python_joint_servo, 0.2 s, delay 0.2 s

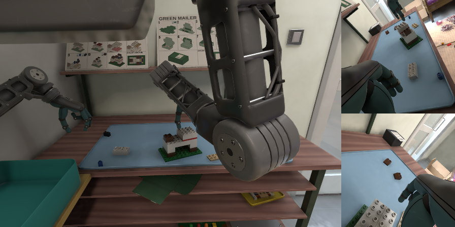R joints -16 13 -18 126 -31 -105 82, 354 -274 134, 1 0 -100, 35 -94 0, 50, tips 15 3 123, 16 91 126, 6 44 74, -10 40 66. L joints -9 8 -1 117 42 -90 -62, 380 165 127, 0 0 -100, -30 95 0, 43, tips 15 -18 124, 24 -76 125, 7 -76 125, -10 -40 66. Torso joints 479. Base. Camera -257 -168 399, 94 -5 -34, -6 -100 -3
right.servo_j([-0.271, 0.234, -0.311, 2.195, -0.534, -1.827, 1.437])
right.gripper.move(0.050)
right.move_thumb(0.015, 0.003, 0.123)
right.move_index(0.016, 0.091, 0.126)
right.move_middle(0.006, 0.044, 0.074)
right.move_ring(-0.010, 0.040, 0.066)
left.servo_j([-0.163, 0.148, -0.024, 2.034, 0.736, -1.578, -1.081])
left.gripper.move(0.043)
left.move_thumb(0.015, -0.018, 0.124)
left.move_index(0.024, -0.076, 0.125)
left.move_middle(0.007, -0.076, 0.125)
left.move_ring(-0.010, -0.040, 0.066)
torso.move(0.479)
base.move(0.000, 0.000, 0.000)

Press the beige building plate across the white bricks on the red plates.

right.servo_j([-0.433, 0.448, -0.226, 2.312, -0.322, -1.567, 1.261])
right.gripper.move(0.025)
right.move_thumb(0.017, 0.022, 0.106)
right.move_index(0.016, 0.076, 0.107)
right.move_middle(0.006, 0.043, 0.074)
left.servo_j([-0.163, 0.148, -0.025, 2.033, 0.735, -1.577, -1.080])
left.move_index(0.023, -0.076, 0.125)
